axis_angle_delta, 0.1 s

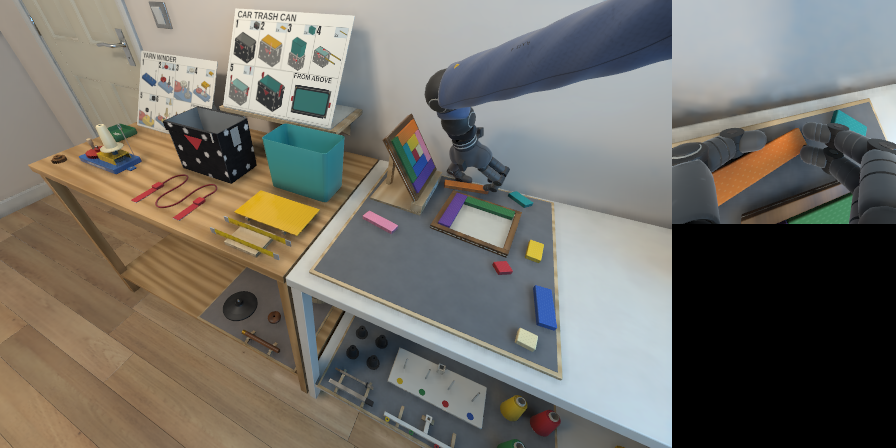R 995 -121 26, 35 -43 -83, -44 -86 27, 40, tips 0 -32 159, 15 31 160, -15 31 160. Base. Camera 136 27 529, 70 26 -66, 35 -94 0

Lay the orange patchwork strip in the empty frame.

position: -0.8 0.1 0.2; rotation: 0.48 0.78 -0.40 0.2; gripper: 4.1; thumb: 0.0 0.0 0.0; index: 0.0 0.0 0.0; middle: 0.0 0.0 0.0
base: 0.0 0.0 0.0
